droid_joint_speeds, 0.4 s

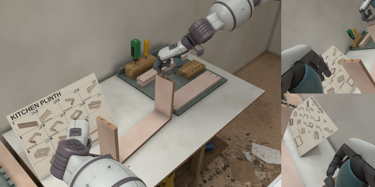R joints 109 49 -111 116 50 -48 59, 675 -108 274, 8 0 -100, 90 43 7, 0, tips 24 46 132, 28 69 134, 9 55 79. L joints 90 76 -90 92 140 -36 -66, 706 419 301, 26 -30 -92, -60 70 -39, 50, tips 21 -23 153, 30 -94 154, 6 -93 155. Torso joints 547. Base. Camera 190 902 1078, 40 -66 -63, -85 -52 0

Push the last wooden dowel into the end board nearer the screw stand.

[-0.02, 0.04, -0.01, 0.03, -0.04, 0.01, 0.00, 1.00, 0.000, 0.000, 0.000, 0.000, 0.000, 0.000, 0.000, 0.000, 0.000, 0.00, 0.00, 0.00, 0.00, 0.00, 0.00, 0.00, 0.58, 0.000, 0.000, 0.000, 0.000, 0.000, 0.000, 0.000, 0.000, 0.000, 0.000, 0.000, 0.000, 0.000]
